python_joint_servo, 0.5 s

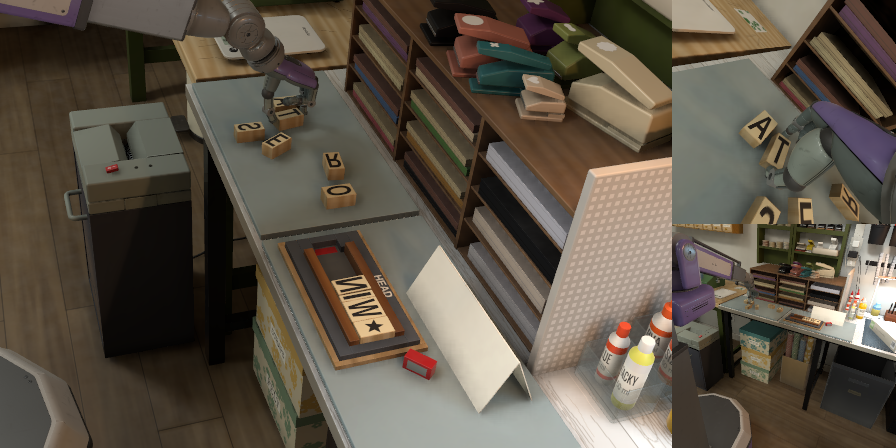R joints 3 70 134 5 -34 -8, 738 -8 789, 0 0 -100, 100 3 0, 27, tips 15 15 122, 15 77 123, 6 36 87, -9 31 78, -18 32 70. Torso joints 698. Base. Camera 75 -1214 1613, 43 66 -61, 87 -49 8
arm.servo_j([0.048, 1.226, 0.134, 0.088, -0.587, -0.132])
arm.gripper.move(0.027)
arm.move_thumb(0.015, 0.015, 0.122)
arm.move_index(0.015, 0.077, 0.123)
arm.move_middle(0.006, 0.036, 0.087)
arm.move_ring(-0.009, 0.031, 0.078)
arm.move_little(-0.018, 0.032, 0.070)
torso.move(0.698)
base.move(0.000, 0.000, 0.000)

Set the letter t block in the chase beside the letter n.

arm.servo_j([0.048, 1.240, 0.130, 0.086, -0.602, -0.130])
arm.gripper.move(0.010)
arm.move_thumb(0.015, 0.021, 0.121)
arm.move_index(0.016, 0.069, 0.122)
arm.move_middle(0.007, 0.033, 0.081)
arm.move_ring(-0.008, 0.030, 0.073)
arm.move_little(-0.017, 0.031, 0.065)
